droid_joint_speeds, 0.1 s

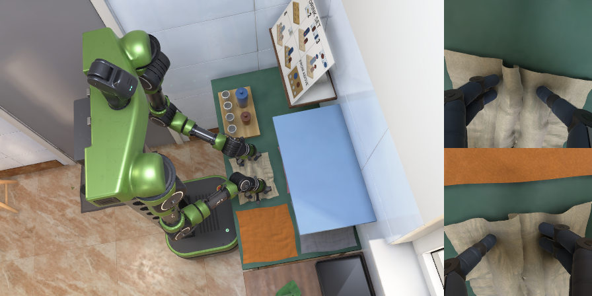R joints -30 -15 89 -29 -43 -132, 372 -92 16, -1 1 -100, -100 3 1, 57, tips 0 -38 145, 12 36 146, -12 36 146. L joints -33 -15 90 -32 -46 -125, 363 85 17, -1 -1 -100, 100 8 -1, 51, tips 0 34 145, 12 -33 147, -12 -36 147. Torso joints 758. Base. Camera 350 -612 1825, -6 40 -91, 98 -16 -13

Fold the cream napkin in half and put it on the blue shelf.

[0.00, 0.00, 0.00, 0.00, 0.00, 0.00, 0.63, 0.000, 0.078, -0.018, 0.000, -0.067, -0.009, 0.000, -0.069, -0.009, 0.00, 0.00, 0.00, 0.00, 0.00, 0.00, 0.49, 0.000, 0.000, 0.000, 0.000, 0.000, 0.000, 0.000, 0.000, 0.000, 0.000, 0.000, 0.000, 0.00]
